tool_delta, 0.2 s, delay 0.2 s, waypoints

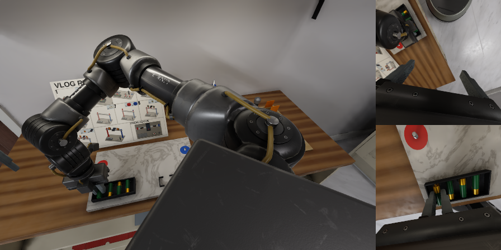R -303 570 251, 0 100 0, 98 0 22, 13. L -419 332 148, 0 100 0, -47 0 -88, 110. Base. Head -62 45. Camera 617, 0 71 70, 100 0 0

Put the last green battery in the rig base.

R500500515500500500487 L500500500 B500500500 E500500
